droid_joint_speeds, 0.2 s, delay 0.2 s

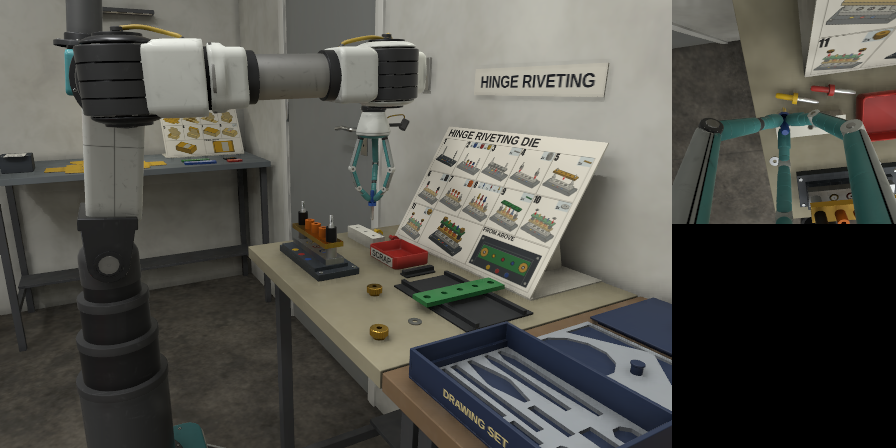R joints 97 8 -89 67 -90 92 4, 599 95 101, 1 1 -100, -58 -82 -1, 5, tips 0 -8 199, 8 5 199, -9 5 199. Torso joints 279. Base. Camera 28 -931 356, 40 88 -27, 91 -42 0

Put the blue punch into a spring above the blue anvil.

[0.10, 0.48, 0.02, 0.85, 0.15, 0.04, 0.18, 1.00, 0.000, 0.000, 0.000, 0.000, 0.000, 0.000, 0.000, 0.000, 0.000, 0.001, 0.000, 0.000, 0.00]
